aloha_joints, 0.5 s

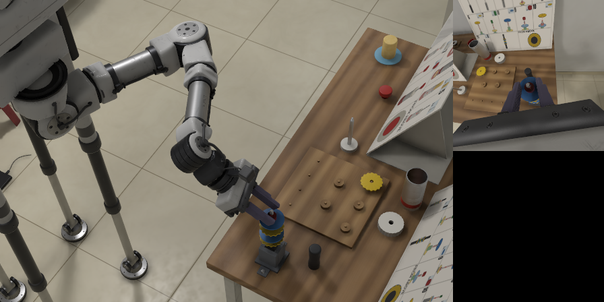R joints -73 90 81 129 130 85 -75, 759 112 195, 68 25 -69, 34 -94 -1, 31. Torso joints 615. Camera 1260 -591 1528, -40 46 -79, 80 60 -5
[-1.273, 1.566, 1.413, 2.249, 2.265, 1.485, -1.307, 0.28, 0.615]

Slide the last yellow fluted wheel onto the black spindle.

[-1.297, 1.589, 1.354, 2.304, 2.206, 1.532, -1.321, 0.29, 0.615]
